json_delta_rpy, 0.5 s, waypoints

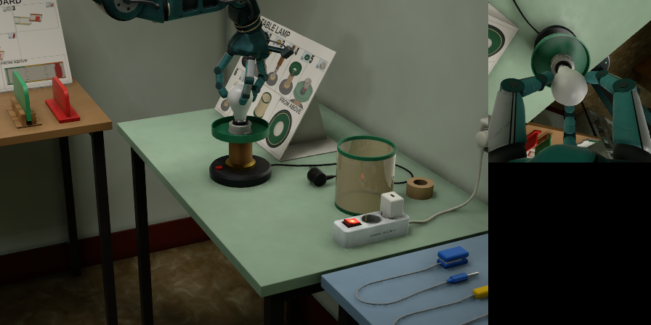R 624 15 1002, -24 -6 -97, -94 -26 24, 57, tips 0 -37 152, 32 19 152, -31 18 152. Base. Camera -141 -1592 1605, 40 83 -40, 90 -43 0

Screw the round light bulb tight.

{"arm": {"position": {"x": -0.2, "y": 1.2, "z": 0.8}, "rotation": {"roll": -0.5, "pitch": 0.0, "yaw": 45.7}, "grip": 0.44, "thumb": {"thumb_x": 0.0, "thumb_y": -3.9, "thumb_z": 0.0}, "index": {"index_x": 2.5, "index_y": 1.5, "index_z": 0.0}, "middle": {"middle_x": -3.2, "middle_y": 2.1, "middle_z": 0.0}}}
